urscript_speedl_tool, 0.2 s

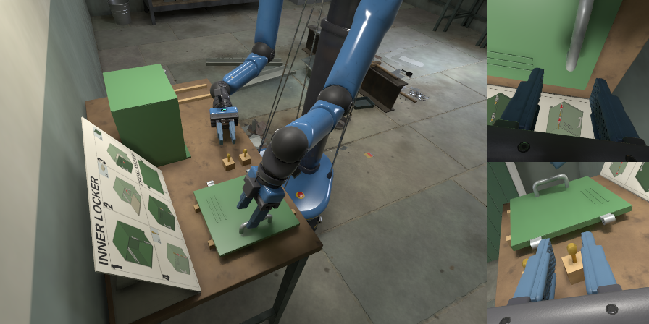R -29 610 694, 16 22 -96, -99 0 -16, 30. L 34 589 393, -34 93 -15, 40 0 -92, 50. Base. Camera 1477, 3 72 70, 100 -4 0

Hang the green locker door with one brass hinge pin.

speedl(in_tool([-0.003, -0.005, 0.011, 0.01, 0.01, -0.02]), a=5) # right
rq_move(174) # right
speedl(in_tool([0.003, 0.011, -0.006, -0.01, 0.06, -0.05]), a=5) # left
rq_move(119) # left
set_base([0.000, 0.000, 0.00])
